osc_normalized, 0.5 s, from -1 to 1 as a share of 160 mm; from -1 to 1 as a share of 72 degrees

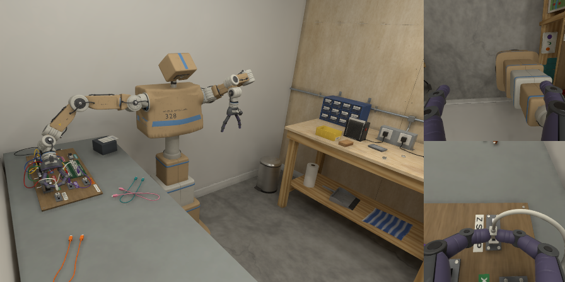R 250 -761 60, 68 -2 -73, -3 -100 0, 4, tips 0 -12 130, 0 9 131. L 313 262 219, 0 0 -100, 0 -100 0, 126, tips 0 75 146, 0 -74 147. Base. Camera 1573 -857 814, -73 56 -38, 59 81 6

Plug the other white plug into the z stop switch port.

[-0.011, -0.003, -0.087, -0.003, 0.010, 0.000, 1.00, 0.000, 0.000, 0.000, 0.000, 0.000, 0.000, 0.000, 0.000, 0.000, 0.000, 0.000, 0.000, -1.00, 0.000, 0.000, 0.000, 0.000, 0.000, 0.000, 0.000, 0.000, 0.000]
